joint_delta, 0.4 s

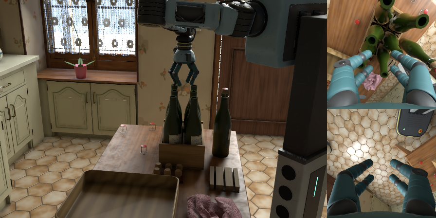R joints 108 110 -105 127 86 -95 -79, 308 -440 393, 0 0 -100, -10 99 0, 33, tips 19 -25 131, 19 25 131, -19 25 131, -19 -25 131. L joints 105 64 -117 132 -93 75 -39, 354 207 346, -1 -1 -100, -27 -96 1, 38, tips 18 27 131, 19 -27 131, -19 -27 131, -19 27 131. Torso joints 869. Base. Camera -685 1125 724, 74 -58 -34, -61 -79 1

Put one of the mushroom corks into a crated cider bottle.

R500499500500500500501499t500499500i500500500m500501500r500500500 L510792479573433572147501t500500500i500500500m500500500r500500500 B500500500
